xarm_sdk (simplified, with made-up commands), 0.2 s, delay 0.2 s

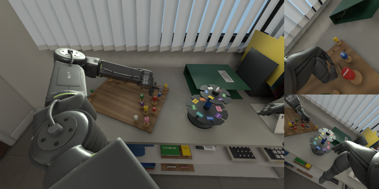R 508 -53 247, -13 12 -98, 71 70 -1, 81, tips 13 -10 103, 18 89 104, 3 90 105, -11 90 102, -24 88 86. L 490 413 54, 2 1 -100, -89 -46 -2, 5, tips 14 -26 90, 15 -50 92, 6 -37 56, -8 -35 50, -18 -34 46. Base. Head 49 45. Camera 107 63 553, 46 54 -71, 76 -65 0
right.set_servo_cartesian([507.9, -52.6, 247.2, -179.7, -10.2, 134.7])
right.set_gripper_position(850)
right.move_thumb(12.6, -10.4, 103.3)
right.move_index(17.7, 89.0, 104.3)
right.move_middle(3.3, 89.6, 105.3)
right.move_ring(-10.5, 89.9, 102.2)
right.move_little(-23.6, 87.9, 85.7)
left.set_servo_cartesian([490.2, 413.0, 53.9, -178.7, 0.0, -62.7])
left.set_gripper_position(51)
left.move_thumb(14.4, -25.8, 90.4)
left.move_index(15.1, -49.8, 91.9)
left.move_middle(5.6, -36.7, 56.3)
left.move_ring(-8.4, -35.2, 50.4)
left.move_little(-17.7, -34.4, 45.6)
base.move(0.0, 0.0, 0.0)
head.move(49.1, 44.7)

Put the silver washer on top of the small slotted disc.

right.set_servo_cartesian([507.8, -52.7, 247.2, -179.7, -10.2, 134.7])
right.move_thumb(12.5, -10.3, 103.3)
left.set_servo_cartesian([494.3, 404.9, 93.7, -178.8, 0.0, -68.8])
left.set_gripper_position(0)
left.move_thumb(14.7, -28.6, 89.2)
left.move_index(15.2, -46.6, 90.2)
left.move_middle(5.6, -36.8, 56.4)
left.move_ring(-8.3, -35.1, 50.0)
left.move_little(-17.8, -34.4, 45.3)
head.move(49.0, 44.7)
